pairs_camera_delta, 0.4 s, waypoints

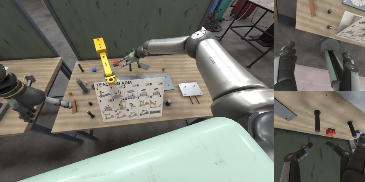R -57 -276 876, -40 -7 91, -81 49 -32, 35, tips 0 -28 145, 23 103 129, 0 26 146, -23 103 129. L -371 84 427, 0 56 83, 96 -23 16, 126, tips 0 76 145, 23 -74 147, 0 -74 147, -23 -74 147. Base. Camera 704, 0 -56 -83

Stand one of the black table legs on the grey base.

R: position x=-1 y=-2 z=+14 rotation rx=+0.2 ry=-0.2 rz=+0.2 grip=+1 thumb thumb_x=+0 thumb_y=-1 thumb_z=+0 index index_x=+0 index_y=+0 index_z=+0 middle middle_x=+0 middle_y=+0 middle_z=+0 ring ring_x=+0 ring_y=+0 ring_z=+0 | L: rotation rx=+0.0 ry=+0.0 rz=+0.0
